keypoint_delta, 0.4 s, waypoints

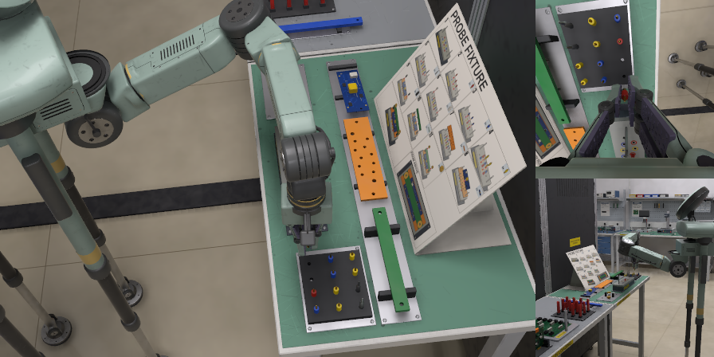R 13 1009 594, 1 100 -1, -100 1 2, 9. Camera 1918, -5 81 59, 100 6 0

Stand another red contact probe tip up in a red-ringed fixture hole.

R487446605491500502508499500
